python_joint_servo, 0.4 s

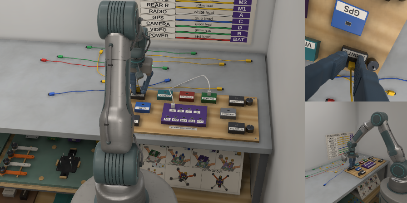R joints 19 23 112 5 43 -3, 505 -153 822, 5 4 -100, 33 94 6, 19. Torso joints 26. Base. Camera -881 94 1964, 74 -17 -65, -24 -97 -3
arm.servo_j([0.340, 0.406, 1.954, 0.082, 0.748, -0.058])
arm.gripper.move(0.019)
torso.move(0.026)
base.move(0.000, 0.000, 0.000)

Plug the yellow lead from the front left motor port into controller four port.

arm.servo_j([0.336, 0.351, 1.899, 0.077, 0.866, -0.139])
